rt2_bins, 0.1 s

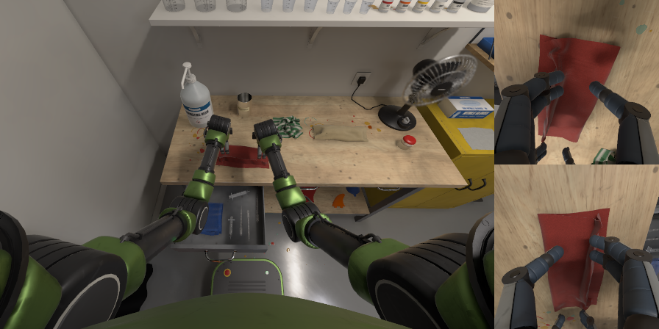R 652 -69 965, -2 -1 -100, -100 0 2, 35, tips 0 -27 145, 12 25 146, -12 25 146. L 678 110 965, -1 0 -100, 100 5 -1, 34, tips 0 26 145, 12 -25 146, -12 -25 146. Base. Head 0 58. Camera 105 0 1725, 53 0 -85, 0 -100 0

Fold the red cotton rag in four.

0 131 131 122 128 128 128 185 128 128 128 128 128 128 128 128 128 132 126 122 127 129 129 187 128 128 128 128 128 128 128 128 128 128 128 128 128 128
